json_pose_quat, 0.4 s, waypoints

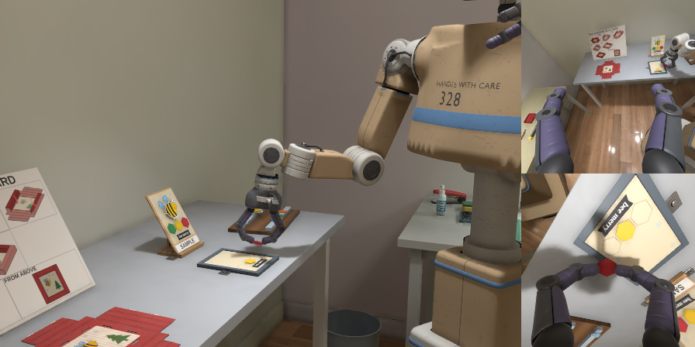R 406 -384 38, 13 -7 -99, 95 -27 14, 20, tips 0 -20 130, 0 17 131. L 347 237 537, 68 -57 -46, -71 -67 -21, 126, tips 0 75 146, 0 -74 147. Base. Camera 1108 801 484, -51 -84 -19, -86 52 0
{"right": {"position": [0.406, -0.384, 0.038], "rotation": [0.068, 0.795, 0.602, 0.029], "gripper": 0.020, "thumb": [0.000, -0.020, 0.130], "index": [0.000, 0.017, 0.131]}, "left": {"position": [0.347, 0.237, 0.537], "rotation": [0.119, 0.761, -0.390, 0.505], "gripper": 0.126, "thumb": [0.000, 0.075, 0.146], "index": [0.000, -0.074, 0.147]}, "base": [0.000, 0.000, 0.000]}

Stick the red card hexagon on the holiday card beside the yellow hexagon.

{"right": {"position": [0.419, -0.368, 0.025], "rotation": [0.002, 0.841, 0.541, -0.002], "gripper": 0.006, "thumb": [0.000, -0.018, 0.130], "index": [0.000, 0.013, 0.129]}, "left": {"rotation": [0.119, 0.761, -0.391, 0.505]}}
